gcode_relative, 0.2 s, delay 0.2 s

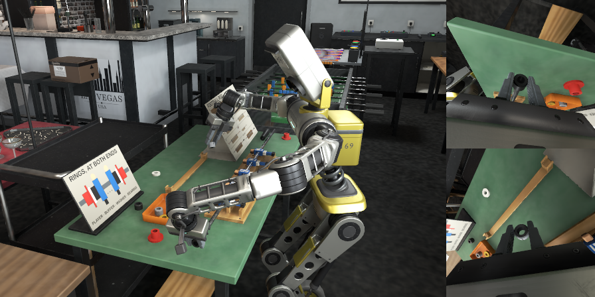R 417 -173 151, 41 -6 -91, -76 -58 -30, 28. L 458 393 49, -17 -45 -88, 94 -35 0, 28. Base. Camera 391 1353 740, -1 -93 -38, -100 2 0

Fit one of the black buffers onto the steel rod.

T1 G91 G1 X30.8 Y44.5 Z-3.4 A-6.9 B-2.8 C5.5 S0.0
T2 G91 G1 X0.0 Y0.0 Z0.0 A0.0 B0.0 C0.0 S0.0
